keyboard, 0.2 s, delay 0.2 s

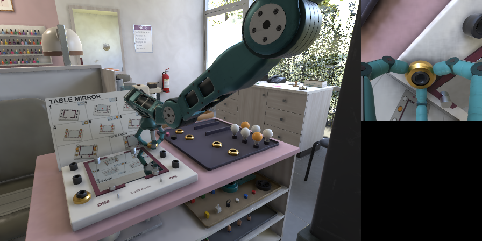R -136 390 845, 0 100 -1, -68 -1 -73, 43, tips 0 -32 138, 25 14 136, -25 14 136. Base. Camera 427, -1 30 95, 100 2 0

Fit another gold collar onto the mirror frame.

> x14
